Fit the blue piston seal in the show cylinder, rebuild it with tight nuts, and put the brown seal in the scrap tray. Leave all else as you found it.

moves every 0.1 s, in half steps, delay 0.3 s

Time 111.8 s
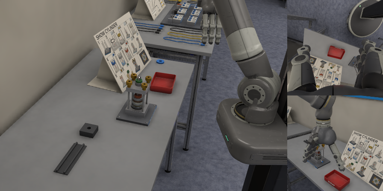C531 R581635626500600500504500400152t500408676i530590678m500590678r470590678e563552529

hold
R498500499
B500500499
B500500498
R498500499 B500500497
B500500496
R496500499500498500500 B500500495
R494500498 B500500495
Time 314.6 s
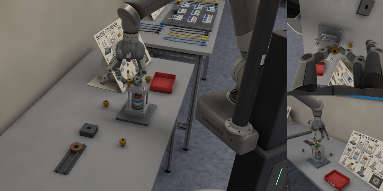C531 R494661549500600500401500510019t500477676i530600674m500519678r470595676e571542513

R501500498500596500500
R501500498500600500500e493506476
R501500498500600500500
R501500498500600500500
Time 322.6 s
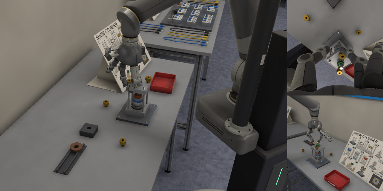C531 R493662542499600500450500587027t500472676i530622659m500522677r470624657e571542506

R541502571m500505500
R531500587e466514501
R502496547
R474500502m500498500
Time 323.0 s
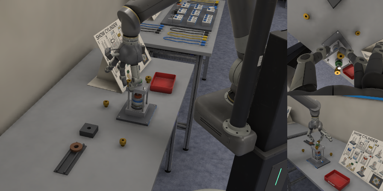C531 R496663550500600500449500586033t500472676i530622659m500529678r470624657e572541509

R446506473
R447504477m500498500
R458498506t500507499
R468500514t500507499m500499500
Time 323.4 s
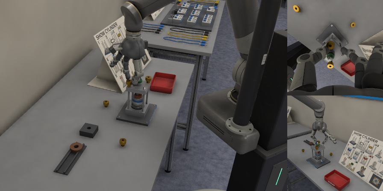C531 R492662551501600499451501587038t500466677i530622659m500527678r470624657e566545507

R502500471t500508499
R547498419t500506499
R552496436t500501500
R525500496t500499500
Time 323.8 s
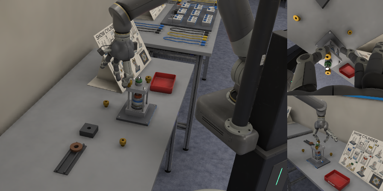C531 R487663549501600500451501587031t500472676i530622659m500526678r470624657e562546505

R514504532
R529502533
R543500534t500499500
R546502537e512494508
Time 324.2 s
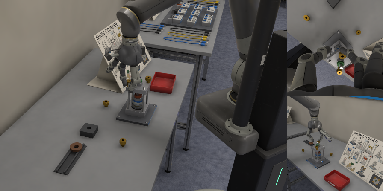C531 R492662542499600500450500587027t500473676i530622659m500523677r470624657e571543506

R515500537m500489498
R484500545m500494499
R472502532m500498500
R471500505
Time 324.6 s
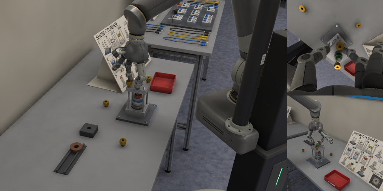C531 R498662551500600500451500587031t500472676i530622659m500526678r470624657e572542508

R466498488m500501500
R454500486
R451500500t500507498
R461500514t500509498
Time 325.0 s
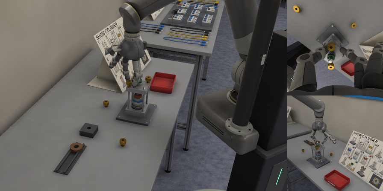C531 R493662552501600500451501587036t500466677i530622659m500525678r470624657e565545507

R502500475t500509498
R545498418t500508498e568472481
R550496429t500503500
R527500490t500499500
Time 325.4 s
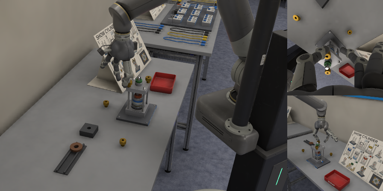C531 R488663547501600500451501587030t500473675i530622659m500526678r470624657e562547505

R513504530t500497501
R527502533
R541500534
R544502532m500493499
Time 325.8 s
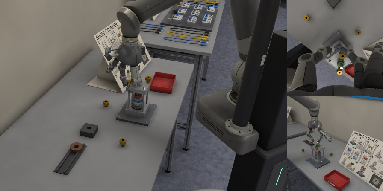C531 R492662542499600500450500587027t500474675i530622659m500524677r470624657e570543505

R516500533m500488498
R487500544m500491498
R473500535m500498499
R471500509m500501500
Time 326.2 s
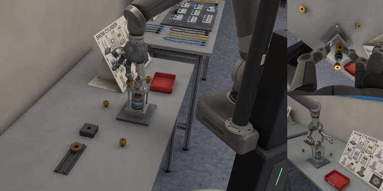C531 R499662549500600500451500587031t500473676i530622659m500527679r470624657e572542508

R466498488
R455500484
R452502498t500507498
R458500517t500509498m500501500
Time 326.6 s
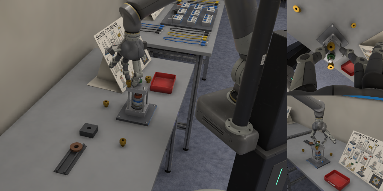C531 R492662551501600500451501587036t500466677i530622659m500525678r470624657e566545507

R474498519t500509497
Rt500509498
Rt500505499
Rt500499500
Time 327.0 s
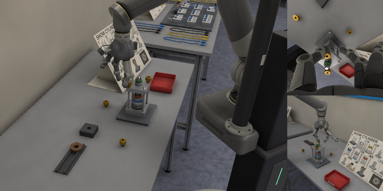C531 R484662553501600500451500587029t500473675i530622659m500526678r470624657e559548506

R500500500t500497501
R521500463e529488485
R552500412e571468478
R555498422t500498501e568470488
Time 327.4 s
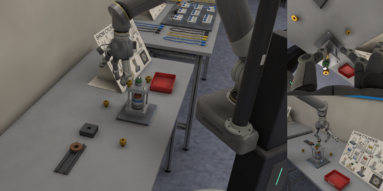C531 R485662553500600500451500587028t500474675i530622659m500526678r470624657e559548506

R529498485e527488501
R514502526t500499500
R526502535
R541500535
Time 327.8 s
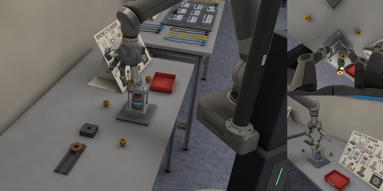C531 R493662541499600500451499587030t500472676i530622659m500526678r470624657e570543503

R549502542
R529502540m500490498
R489500543m500493499
R471502534m500498500
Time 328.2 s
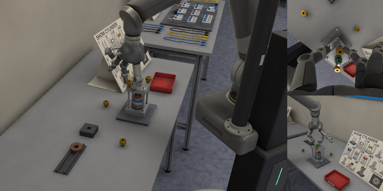C531 R498662548500600500450500587036t500472676i530622659m500532679r470624657e573542507

R473500512
R468498489
R455500482t500504499
R450502497t500507499
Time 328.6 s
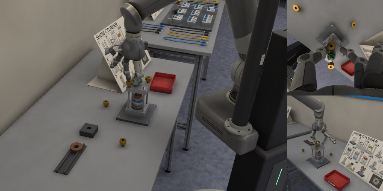C531 R495662554501600500451501587033t500469676i530622659m500526678r470624657e567544507

R459500515t500509498
R488498504502496501500t500509498
R528500474502488501500t500509498
R547500468499464502500e553474506
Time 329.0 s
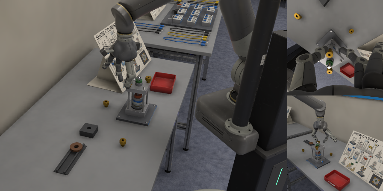C531 R486662552501600500451501587035t500468677i530622659m500526678r470624657e560547505

R545500492499432502500e543478522
R523500508500412500500t500499500e526486528
R506500506501406498500t500499501i500503497m500499500e512492525
R502498501501432498500t500498501m500495500e505496517
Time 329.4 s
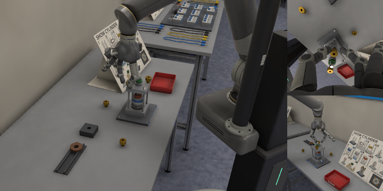C531 R493662548499600500428499570027t500476675i530622659m500526678r470624657e568543507

R502500501500472500500
Rm500495500
Rt500501500m500499500
Rt500505499i500502498m500493498r500498502
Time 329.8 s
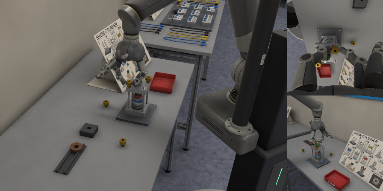C531 R494662549500600500404500527025t500474676i530621660m500522678r470624657e570542511

Rt500511497i500499501m500484494r500493506
Rt500516494i500496504m500475489
Rt500515494i500493505m500475489r500492506
R500498500500524500500t500516494i500492506m500474489r500492506
R500498500500560500500i500492506r500492506
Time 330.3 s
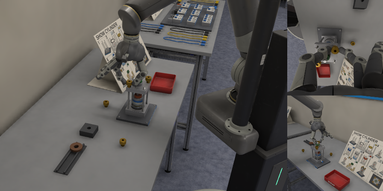C531 R494663549500600500404500528020t500477675i530619662m500520678r470619662e570542511

R501498498500584500500i500492505r500492505
R501498498500590500500r500492505e490508475
R500498500498590499500r500492505
R501498498500590500500i500494503r500492505
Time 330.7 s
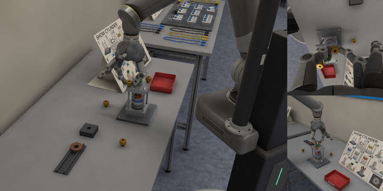C531 R494663549500600501417500555019t500478675i530611668m500520677r470611668e569543509

R501498498500590500500i500493504r500493504e490508469
R501498498500590500500
R500498500500590500500i500495502
R500498500499590502500t500515494m500475489e484516461
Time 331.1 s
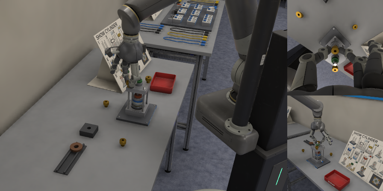C531 R494663549500600500472500596019t500478675i530603672m500520678r470602673e567545503

R501498498499566502500t500507498i500500499m500488496
R501500498500528500500t500499500i500503499m500501500r500501500
Rt500498500m500502500
Rt500497500m500503500
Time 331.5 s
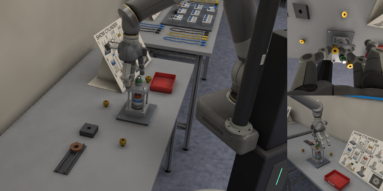C531 R494662549500600500538500593018t500478675i530597675m500520678r470599675e564548495

Rt500497500m500503500r500499500
hold
Ri500503498r500503498
Rt500499500i500513492m500501500r500514491
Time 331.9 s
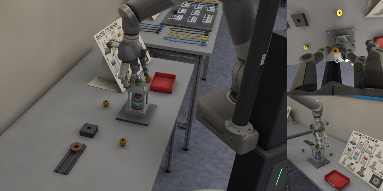C531 R494663549500600500544500590024t500476675i530600674m500523678r470600675e563548495

Rt500499500i500516490m500501500r500516490
Rt500498500i500516489r500516489
Ri500512490r500513490
Ri500509493r500510492
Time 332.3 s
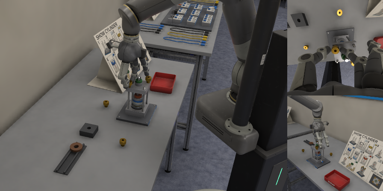C531 R494663549500600500543500590029t500473675i530613666m500525678r470612667e563548495

Ri500506495
R500492500
R500482500r500501499e515492512
R502470501e524484523
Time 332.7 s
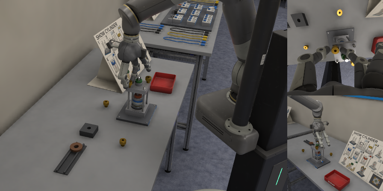C531 R494663549500600500543500590030t500472675i530624658m500525678r470623658e563548495

R502460501t500499500m500501500e532480530
R500454489500482500500m500502500e544474545
R498450470501454498500e556470558
R496458450500434500500t500498500m500502500e550476549
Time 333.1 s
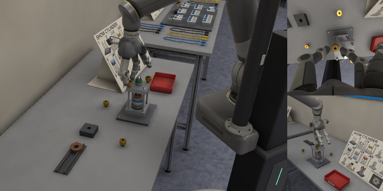C531 R494656549500600500543500590031t500472675i530624657m500526678r470624657e568545499

R495478437500424500500m500501500e537484534
R497494431501420498500t500498500m500502500
R495502435501418498500m500501500
R497508437498416499500
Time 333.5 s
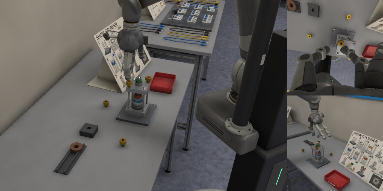C531 R493648539500600500499500600034t500470676i530624657m500528678r470624657e579539510

R496510439498416499500
R496514444498418499500
R496520444498416499500
R497524448500416500500
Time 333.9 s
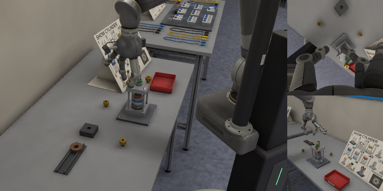C531 R492650523500600501432500573036t500469676i530624657m500529678r470624657e581539510

R498528453500416500500
R499534455498416499500
R498538457498416499500e483508483
R497544461499416502500
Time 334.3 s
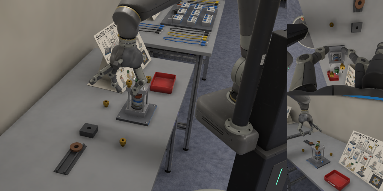C531 R492655513500600501403500524036t500469676i530624657m500529678r470624657e579539508

R497546465499416502500
R499552472500416500500
R499556478500416500500
R498560480500418500500
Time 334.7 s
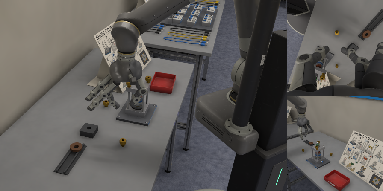C531 R491664504500600500408500460036t500469676i530624657m500529678r470624657e574541505

R499564485497420501500
R500564489497428501500e462516493
R500560494499438502500
R502550494499452502500
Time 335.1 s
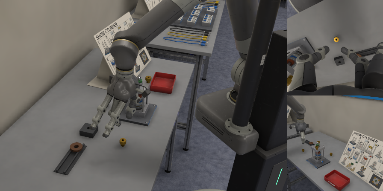C531 R491678499500600500451500413036t500469676i530624657m500529678r470624657e566545504

R500536500499468502500
R500520500500482500500
R501506498500494500500
R500500500
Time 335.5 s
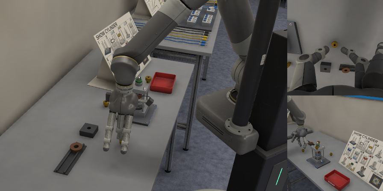C531 R491690498500600500489500401036t500469676i530624657m500529678r470624657e559548503

hold
hold
R500502500
R502520501
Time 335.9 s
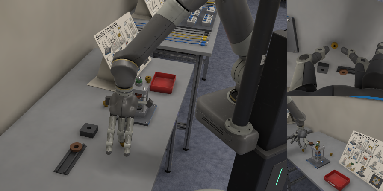C531 R491690498500600500490500400036t500469676i530624657m500529678r470624657e558549503

R501536503
R499540502
R500532500t500503500m500495500
R500518500t500504500
Rt500504500m500495500
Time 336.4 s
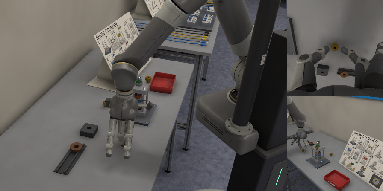C531 R491695498500600500490500401036t500469676i530624657m500529678r470624657e554551503

Rt500504501m500494500
Rt500504501m500495500
Rt500505500m500494500
Rt500506500m500494500
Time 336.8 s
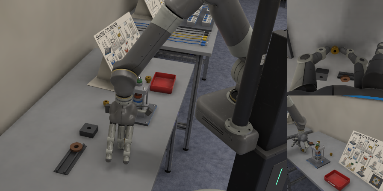C531 R491699498500600500490500401028t500473676i530624657m500524678r470624657e552552503

Rt500503499m500496499
Rt500506498i500496503m500491496r500496504
Rt500509496i500493506m500485493r500493506
Ri500492506m500484493r500493506
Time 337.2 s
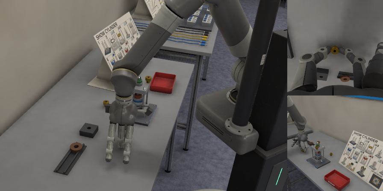C531 R491699498500600500490500401021t500476677i530624657m500520679r470624657e552552503

Rt500510496i500492506m500484494r500492506
Ri500492506r500492506
Ri500492505r500492506
Ri500492505r500492505
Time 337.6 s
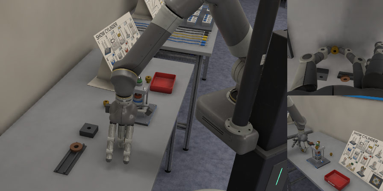C531 R491699498500600500490500401019t500477676i530617663m500519678r470618663e552552503

R500498500t500510497i500492505r500492505
R500488500i500492505r500493504
R500474500i500492505r500493504
R502454501i500492504r500494503
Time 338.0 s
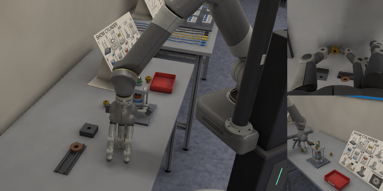C531 R491699498500600500490500401019t500477676i530607669m500519678r470608670e552552503

R503436503
R506414513r500496502e559468512
R509398522i500497501r500496502
R515394535
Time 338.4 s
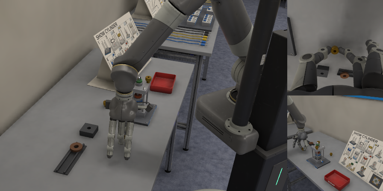C531 R491691499500600500490500401019t500477676i530598675m500519678r470600674e559548505

R521400554
R528414571
R535430587
R540450599
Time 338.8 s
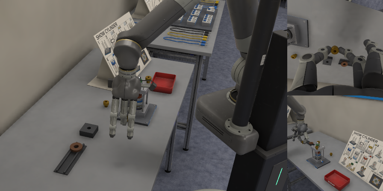C531 R493669505499600500490500400019t500477676i530594676m500519678r470596676e575540511

R542466604
R543482602
R538494596
R529508574
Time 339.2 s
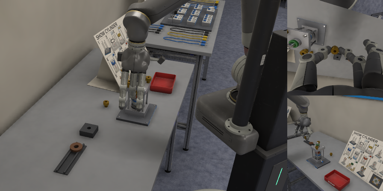C531 R501655524499600499490499400019t500477676i530594676m500519678r470596676e589537518

R521520550
R510520525
R502512507
hold
